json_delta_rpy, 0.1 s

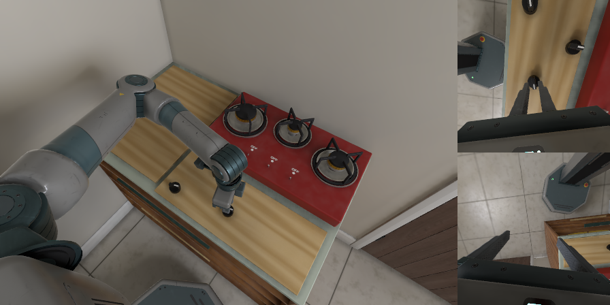R 360 -357 296, -1 0 -100, 0 100 0, 128. L 451 174 69, -1 1 -100, 85 53 0, 24. Base. Camera 256 -64 827, 36 43 -83, 77 -64 0

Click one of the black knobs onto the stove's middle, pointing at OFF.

{"left": {"position": {"x": -0.6, "y": -0.1, "z": -8.2}}}
